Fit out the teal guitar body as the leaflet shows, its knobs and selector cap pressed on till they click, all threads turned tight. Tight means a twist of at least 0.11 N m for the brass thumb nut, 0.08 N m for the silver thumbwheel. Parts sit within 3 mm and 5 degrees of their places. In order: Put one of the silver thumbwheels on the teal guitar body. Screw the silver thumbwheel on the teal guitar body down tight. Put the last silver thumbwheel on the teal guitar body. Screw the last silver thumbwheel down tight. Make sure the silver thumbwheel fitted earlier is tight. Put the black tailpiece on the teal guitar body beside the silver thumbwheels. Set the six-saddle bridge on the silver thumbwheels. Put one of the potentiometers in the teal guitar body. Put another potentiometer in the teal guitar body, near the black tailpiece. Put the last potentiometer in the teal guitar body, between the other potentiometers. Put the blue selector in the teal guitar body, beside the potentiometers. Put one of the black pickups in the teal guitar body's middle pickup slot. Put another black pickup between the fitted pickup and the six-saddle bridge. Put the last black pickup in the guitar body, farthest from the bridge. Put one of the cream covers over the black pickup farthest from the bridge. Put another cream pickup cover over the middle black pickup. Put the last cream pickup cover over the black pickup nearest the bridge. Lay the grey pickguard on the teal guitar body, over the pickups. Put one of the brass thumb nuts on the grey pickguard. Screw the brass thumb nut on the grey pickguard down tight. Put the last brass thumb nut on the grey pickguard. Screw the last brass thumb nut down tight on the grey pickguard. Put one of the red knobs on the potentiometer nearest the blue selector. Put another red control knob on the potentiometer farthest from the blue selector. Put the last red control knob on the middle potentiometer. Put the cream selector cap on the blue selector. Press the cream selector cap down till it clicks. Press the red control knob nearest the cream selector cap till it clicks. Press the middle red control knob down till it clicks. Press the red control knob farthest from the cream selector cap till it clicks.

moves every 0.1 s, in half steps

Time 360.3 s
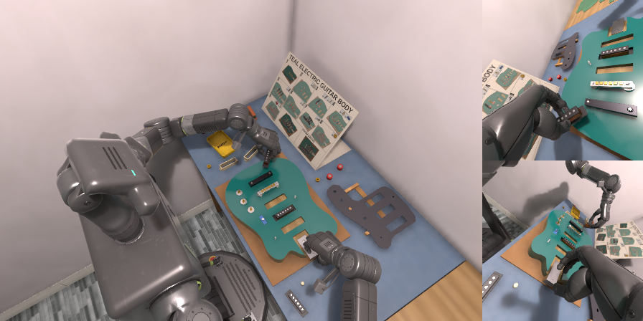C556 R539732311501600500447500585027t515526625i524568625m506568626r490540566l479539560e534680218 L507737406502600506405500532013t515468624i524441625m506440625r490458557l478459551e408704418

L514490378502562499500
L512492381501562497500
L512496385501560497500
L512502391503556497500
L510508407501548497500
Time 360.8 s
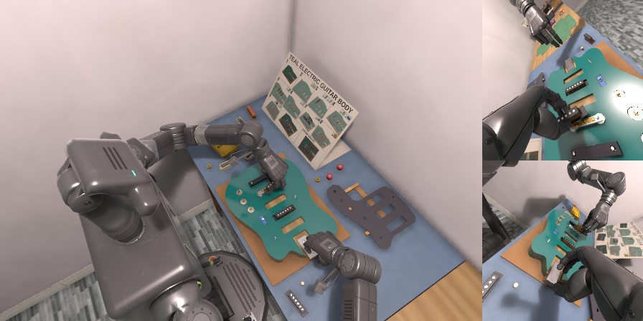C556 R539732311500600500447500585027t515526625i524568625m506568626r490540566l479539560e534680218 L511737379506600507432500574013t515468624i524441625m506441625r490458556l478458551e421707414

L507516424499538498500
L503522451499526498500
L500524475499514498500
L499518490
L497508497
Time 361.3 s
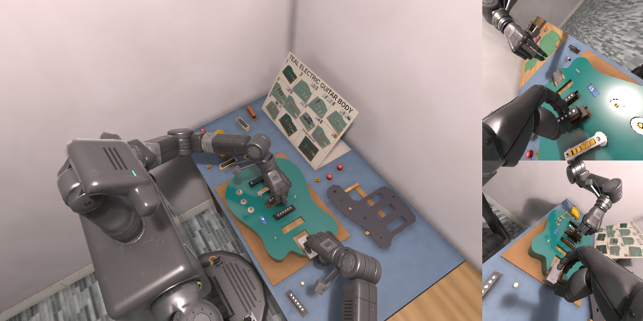C556 R539732311500600500447500585027t515526625i524568625m506568626r490540566l479539560e534680218 L512742366509599505450500586013t515468624i524441625m506441625r490458556l478458551e427710410

L496500501500500500500
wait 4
L496498501
hold
hold
hold
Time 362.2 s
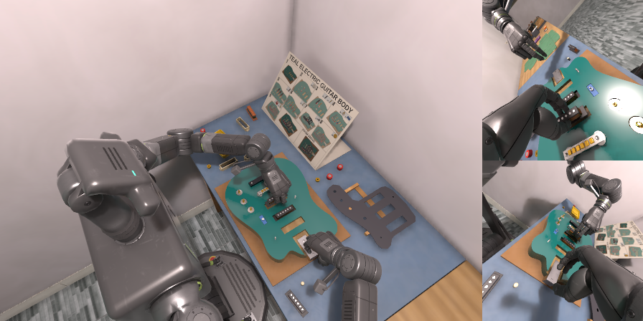C556 R539732311500600500447500585027t515526625i524568625m506568626r490540566l479539560e534680218 L512743367509599505450500586013t515468624i524441625m506441625r490458556l478458551e427710410

L496504501501500497500
L496510499
L496510499501500497500
L497506499
L498506501
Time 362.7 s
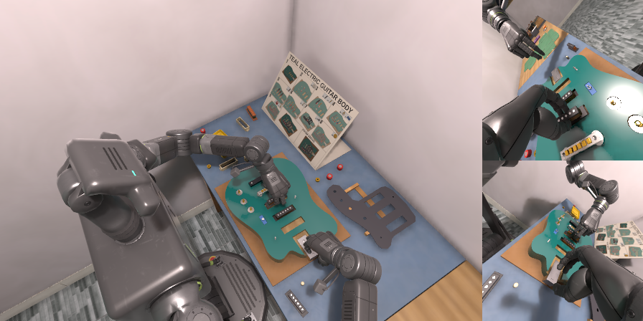C556 R539732311500600500447500585027t515526625i524568625m506568626r490540566l479539560e534680218 L512745367510599506450500586013t515468624i524441625m506441625r490458556l478458551e425711410

L498506501
L497504499
L496504499
L496504499
L496504499499500503500
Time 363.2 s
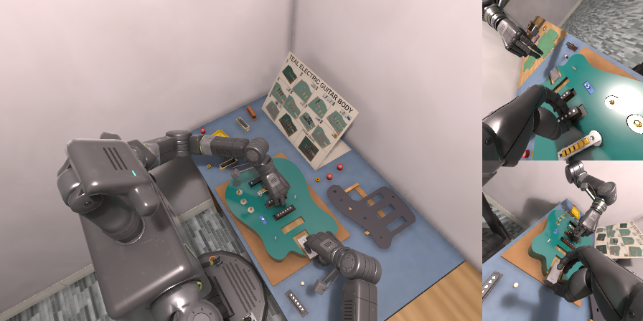C556 R539732310500600500447500585027t515526625i524568625m506568626r490540566l479539560e534680218 L511747367510599506450500586013t515468624i524441625m506441625r490458556l478458551e425712409

L497504499497500505500
L501506502494500508500
L501508504493500511500
L503510503493500511500
hold
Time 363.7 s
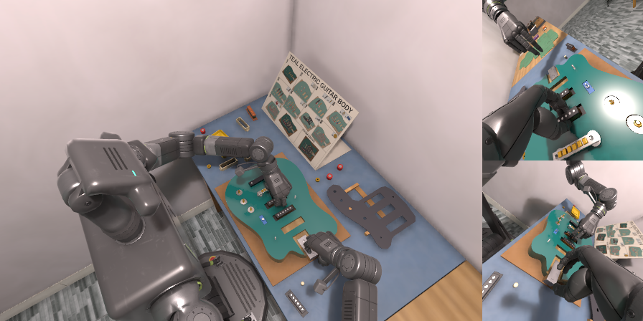C556 R539732311500600500447500585027t515526625i524568625m506568626r490540566l479539560e534680218 L512750367502600500450501586012t515468624i524441625m506441625r490458556l478458551e428712408

L498500501
hold
hold
R495488497500496500500t500498499i500501500m500501499 L498498501t501492498i499504499m500504498r500499500
R494478494500488500500 Lt500497499i500501499m500501499r500499500
R491478484500474500500t500499500m500501500 L498496501t500501500i500499500m500499500r500501500
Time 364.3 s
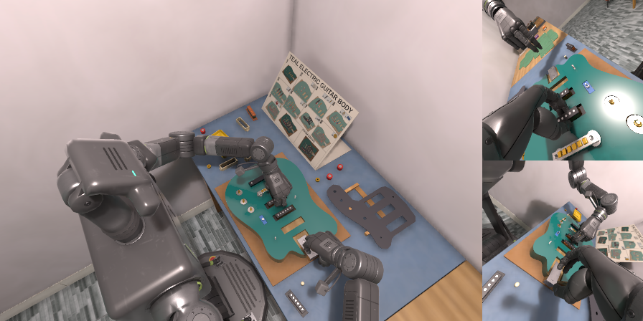C556 R539729309500600500442500582029t515524624i524569625m506569625r490540566l479539560e534680218 L512750367502600501450500586014t515469624i524440625m506440625r490457556l478458551e428712408

R486484477500460500500i500501500 Lt500501500i500499500m500499500r500501500
R481492468500446500500 Lt500502500i500498500m500498500
R477498461500436500500e509496514 L498496501t500502500i500498500m500497500
R473502454498426501500e509496516 L498492501t500505500i500493500m500493500r500500501l500501501
R472506452498422501500e509504520 L498488501t500504500r500502503l501503503
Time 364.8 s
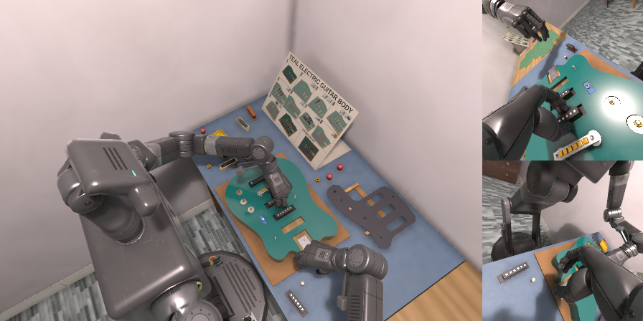C556 R533729299500600501407500537030t515525625i524569625m506569625r490540566l479539560e535679220 L512748367502600501450500586023t515473624i524435625m506435625r490458556l478459551e428712408

R472512452498418501500e509506520 L496480501t500502500r500501506l500501504
R474518450500418500500e506508519 L495472504r500501504l501501503
R474522450500420500500e503510516 L488454514r500500503l501500506
R472528452497420499500e504506513 L476438531501500502500r500500502
R474538458497428499500e502512512 L457438558r500500502
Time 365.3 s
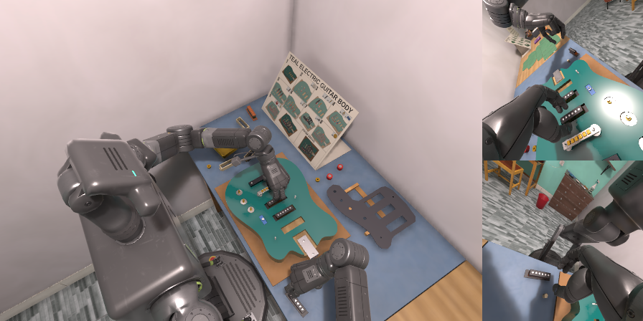C556 R527735286500600500407500464030t515525625i524569625m506569625r490540566l479539560e537681224 L509737372501600501450500586027t515474624i524432625m506432625r490460562l479461558e427708412

R478544463500440500500e501508508 L442448581r500500502
R481550474500458500500e502502508 L432462597r500500502
R489548487500476500500e501506508 L428472603r500500502
R496540493500488500500e499512509 L425482608499500503500r500500502
R497528497 L427488607
